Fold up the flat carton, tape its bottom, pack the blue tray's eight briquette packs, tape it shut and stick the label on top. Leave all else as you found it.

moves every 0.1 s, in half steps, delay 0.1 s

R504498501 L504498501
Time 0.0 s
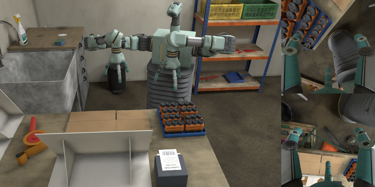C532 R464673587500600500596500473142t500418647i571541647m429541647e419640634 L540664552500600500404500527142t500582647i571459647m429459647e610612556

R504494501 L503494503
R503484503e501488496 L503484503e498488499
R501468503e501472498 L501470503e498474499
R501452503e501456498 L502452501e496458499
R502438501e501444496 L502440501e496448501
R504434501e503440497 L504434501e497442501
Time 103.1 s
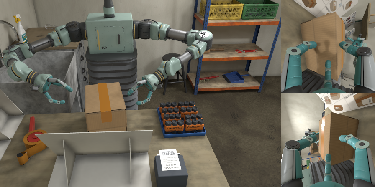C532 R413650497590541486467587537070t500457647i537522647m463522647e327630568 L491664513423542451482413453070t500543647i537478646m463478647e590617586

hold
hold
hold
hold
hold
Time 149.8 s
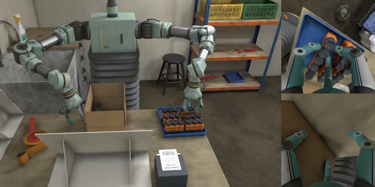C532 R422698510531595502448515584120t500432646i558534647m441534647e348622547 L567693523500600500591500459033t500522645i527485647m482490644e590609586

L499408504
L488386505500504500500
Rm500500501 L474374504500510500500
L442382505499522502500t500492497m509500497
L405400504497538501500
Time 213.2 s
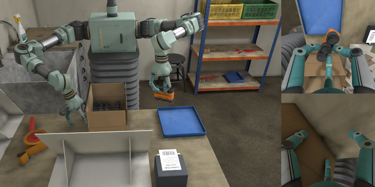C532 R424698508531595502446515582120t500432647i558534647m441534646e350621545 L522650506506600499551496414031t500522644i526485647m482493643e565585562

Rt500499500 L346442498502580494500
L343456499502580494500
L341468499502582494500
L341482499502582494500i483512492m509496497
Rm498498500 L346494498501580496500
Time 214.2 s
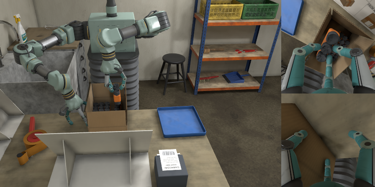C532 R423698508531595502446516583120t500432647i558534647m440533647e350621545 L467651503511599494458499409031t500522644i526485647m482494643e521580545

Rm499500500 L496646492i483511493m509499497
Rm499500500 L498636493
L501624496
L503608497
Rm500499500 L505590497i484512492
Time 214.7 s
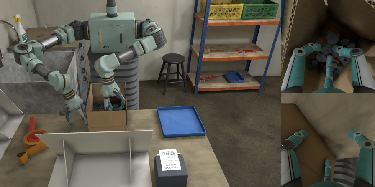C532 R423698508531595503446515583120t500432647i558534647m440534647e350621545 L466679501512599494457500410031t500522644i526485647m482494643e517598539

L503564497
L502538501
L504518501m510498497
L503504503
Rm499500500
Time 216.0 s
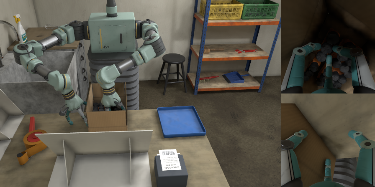C532 R423698508531595502446515583120t500432647i558534647m441534647e350621545 L466691500513599494457500410032t500522645i527485647m483494643e516608538

Lt500504500i503499499m496498500
Lt500507501i504498499m491494502
Lt500509501i505497499m488491503
Lt500507501m486490503
Lt500505501i505496499m487491503
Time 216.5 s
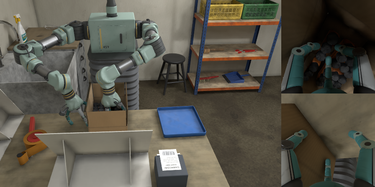C532 R423698508531595502446515583120t500432647i558534647m441534647e350621545 L466691500513599494457500410043t500530645i529484647m477488644e516608538

Li505496500m489493503
Lt500503502i506496500m490496503
L501494503t500503501i506496500m491498502
L501488503t500503501i506496500m492500501
L501474504500500500500i506496500m493501501
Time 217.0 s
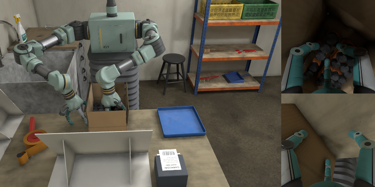C532 R423698508531595502446515583120t500432647i558534647m441534647e350621545 L466691500513599494457500410055t500534647i530482646m469479647e516607538

L501452504i506497500m494502500
L502426507t500501500i501500500m498504500
L503400509499500502500t500494499i494504499m508505498
L505376512499500504500t500489497i487508497m516508496
L507360513t500485495i483510494m520510493
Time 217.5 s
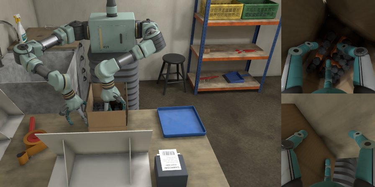C532 R423698508531595502446515583120t500432647i558534647m441534647e350621545 L466681501513599494457500410058t500535647i532481646m466482647e517600539

L506354514501500504500t500504500i502499501m499499500
L504366514501500504500t500509502
L503390511
L504424508
L505456506m498499501
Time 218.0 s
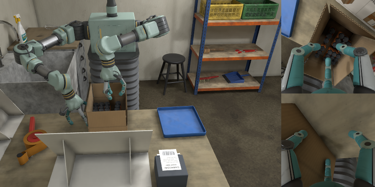C532 R423698508531595502446515583120t500432647i558534647m441534647e350621545 L467654503510599493457498410050t500534646i528484646m472484646e520583543

hold
hold
hold
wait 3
L503500503
hold
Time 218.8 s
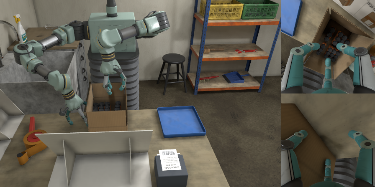C532 R423698508531595502446515583120t500432647i558534647m441534647e350621545 L467649503510599494457499410053t500534646i529483646m470483647e520580545

hold
R489480501t500492500i508505499m493504500 L503498503499500502500t500509500i508495500m493495500
R477460501t500487500i513507499m488507500 Lt500514500i512493500m488493500
R471422499496500501500
R472390502495500503500t500494500 L503496505497500501500
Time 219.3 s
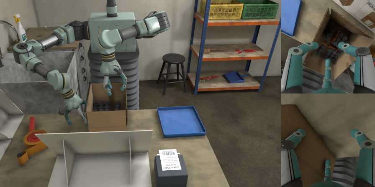C532 R422696508531595502446515583136t500424647i565538647m434538647e349620546 L467649503510599494457498410067t500542646i535479646m465479647e521580545

R482364503492500506500 L503496505497500503500
R492352504491502508500
R501346504489502507500 L503498503497500503500
R505348506489502507500 L504500501497500503500
R514360517487500508500 L509500492496500505500
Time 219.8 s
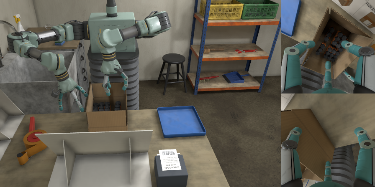C532 R418671507528596497446518582142t500418647i571541646m429541647e344606549 L467649503508599492457496410080t500548646i541476646m458476647e522580545

R526380531486502510500 L517500478494502506500
R554416556481502515500e531432493 L531504453493502508500
R579452581476504518500e550438480 L545508430491502508500
R597478599471504520500e578440466 L556512415491500510500
R598488602469504520500e597440459 L559516411491500510500
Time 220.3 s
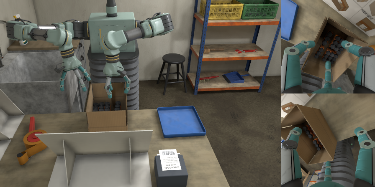C532 R424649514520597485446524581142t500418647i571541646m429541647e348591550 L471650497504599488457491410080t500548646i541476646m458476647e526583544

R580486586472502516500e597442465 L548518427491500510500
R556482561477502514500 L532520449491502508500
R530484537 L517512474
L507506490
hold
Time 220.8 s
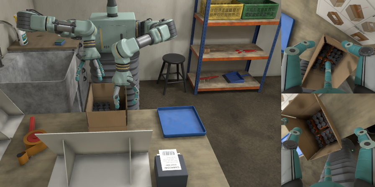C532 R439646529508594467444532576142t500418647i571541646m429541647e365579544 L479654482498599483457484411080t500548646i541476646m458476647e530589543

L499498502
hold
hold
hold
hold
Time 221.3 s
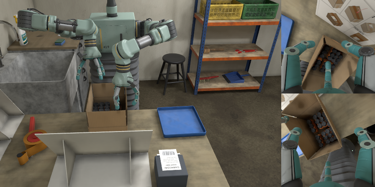C532 R439646530508594466444532576142t500418647i571541646m429541647e366578544 L479654482498598482457483412080t500548646i541476646m458476647e530589543

R503498503
R503498503
hold
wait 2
R501516503 L499516504
R501538503 L497536503
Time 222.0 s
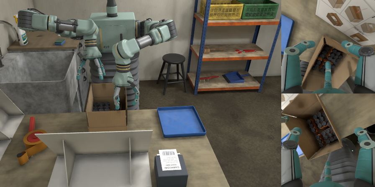C532 R440646530508594466444532576142t500418647i571541646m429541647e367578544 L479654482498598482457483412080t500548646i541476646m458476647e530589543

R499564502499500502500 L497562503
R500576500 L497576503
R499578496 L500578508
R501568490 L499568516502500501500
R502544473498500499500 L500544534
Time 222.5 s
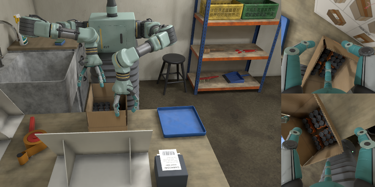C532 R440658529507594466444532576142t500418647i571541646m429541647e368586540 L479666482498598483456483412080t500548646i541476646m458476647e530596541

R505522458496500499500 L497520551504500501500
R505508445492500500500 L497508564506500500500
R506506441488500498500 L496508568510500501500
R506514441487500500500m503497502 L496518568512500502500
R505526443490502499500m505493503 L495530563514500502500t500496500
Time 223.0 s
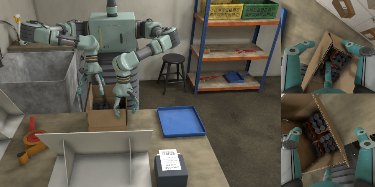C532 R440664521508593464444534575142t500418647i571541646m425546644e368591538 L478672491497599485457486411082t500551646i541476646m458476647e534598542

R504538447498502499500m507491505 L495542557515500500500t500494500
R504550453510502501500m508490505 L496548547515500500500t500493501
R502558459529502503500m509489505 L498544535513502500500t500492501
R503562463541502504500m510489505 L499534523
R503562470549502505500m510489505 L499522516506502500500t500492500
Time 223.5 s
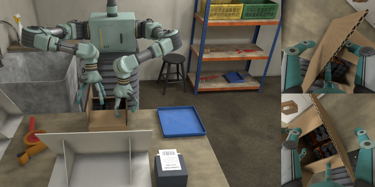C532 R441672511508594468443531576142t500418647i571541646m425545644e369597536 L477679501496600493458492410082t500551647i541476646m458476647e537602542

R503560478551502503500m510491505 Lt500493499
R502544486539502502500m509493504 L500492506
R502528494525500501500m509494504 L501470504t500495499
R503512499510500501500m507496503 L501434503
R501508503504500501500 L501402503t500502500
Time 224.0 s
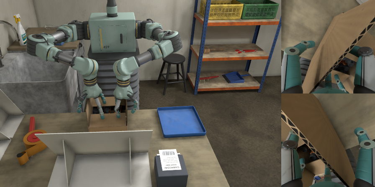C532 R441682507506600498444505582142t500418647i571541646m430538648e374605533 L477680502496600495457494410077t500544646i541476646m458476647e537603542

Rm505498502 L509380505501500503500t500504500
Rm505499502 L524378512501500511500t500504500
Rm504500502 L558408529502500528500
Rm504501501 L591446545503500543500
L605480552504500547500
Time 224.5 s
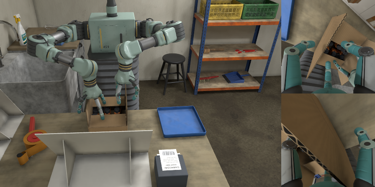C532 R441683507506600500444504582142t500418647i571541646m431537648e375606533 L480659504491599495457492410079t500547646i541476646m458476647e543591547

Rm503502500 L595496546503502543500
L560500529502502528500
Rm501501500 L527500515
Rm500501500 L505500506501500504500
hold
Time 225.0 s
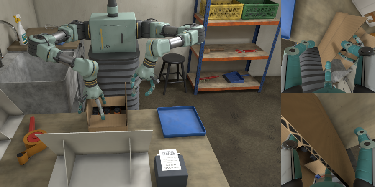C532 R442683507506600500444504583142t500418647i571541646m432540648e375606533 L496657512466594497460483410079t500547646i541476646m458476647e568599560

Rm500501500
Rm500502499
Rm499502499
hold
L497496501
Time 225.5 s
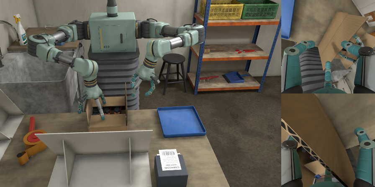C532 R442683507506600499444504582142t500418647i571541646m431540647e375606533 L496657512466594497460483410079t500547646i541476646m458476647e569600560

Rm499502499
Rm499502499
Rt500501500 L497498501
Rm499502500
hold
Rm499501500
L499506502
L499522504
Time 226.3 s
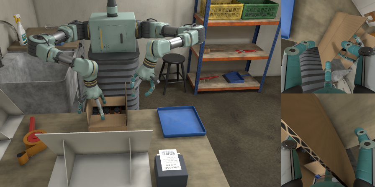C532 R442683507506600500443504582142t500418646i571541646m429542646e375606533 L496657511466594497460483410079t500547646i541476646m458476647e568600560

L497544503
L495566503
L483564501
L465542499
L446518498
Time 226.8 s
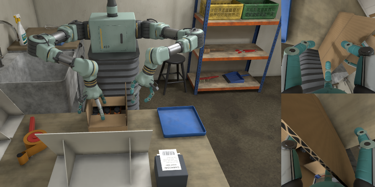C532 R442683507506600500443504582142t500418646i571541646m429542646e375606533 L494667511466594498460483410079t500547646i541476646m458476647e568605559

L432504498
Rm499500500 L425504498
L425514498
Rm500499500 L429526499t500502501
Rm500499500 L433542500t500503501
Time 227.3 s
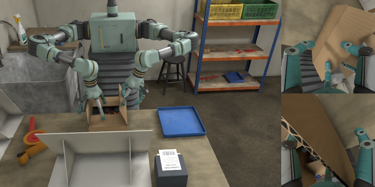C532 R442683507506600500443504582142t500418646i571541646m429542647e375606533 L482670510466594497461483410078t500546646i541476646m459475647e560607553

L444552499
L458560502t500504501m498502500
R499494504t500501501 L472558502
R499476504 L483552501m496502500
R499440504 L491540501t500503500
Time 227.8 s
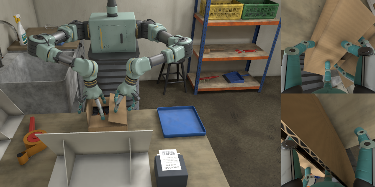C532 R442683507506600500444503582142t500418647i571541646m428541646e375606533 L473680510465594497460483410079t500548647i541476646m461476646e553613548

R501396504 L495526503
R491370503t500499499 Lt500501500m497501501
R474368502501500496500 L499510504
R439400500501500490500 Lm498500502
R397444495503500482500 Li499501500m501500501
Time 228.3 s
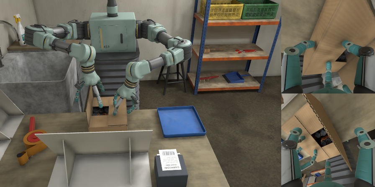C532 R440662507506600500444504582142t500418646i571541646m428541646e373594536 L473683510465593498460482410081t500550647i541476646m458478646e552616548

R370490493503500478500 Lt500494499i493504499m508502500
R372524494503500478500 Lt500489499i488507499m514506499
R403550495501500484500 Lt500488498i486508498m516507498
R446570498501500490500e454546521 Lt500493499i490506499m511506499
R491566501 Lt500498500i492504499m507503500
